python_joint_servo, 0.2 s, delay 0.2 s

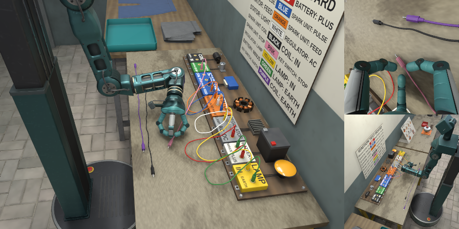R joints -2 3 95 -76 -107 -94, 353 -174 24, -13 -55 -83, 19 80 -57, 24, tips 0 -20 136, 18 10 136, -18 10 136. Torso joints 698. Base. Camera 233 -894 755, 13 75 -65, 99 -14 3
arm.servo_j([-0.029, 0.054, 1.655, -1.327, -1.861, -1.638])
arm.gripper.move(0.024)
arm.move_thumb(0.000, -0.020, 0.136)
arm.move_index(0.018, 0.010, 0.136)
arm.move_middle(-0.018, 0.010, 0.136)
torso.move(0.698)
base.move(0.000, 0.000, 0.000)

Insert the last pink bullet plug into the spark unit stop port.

arm.servo_j([-0.004, 0.055, 1.580, -1.302, -1.822, -1.569])
arm.move_index(0.017, 0.011, 0.137)
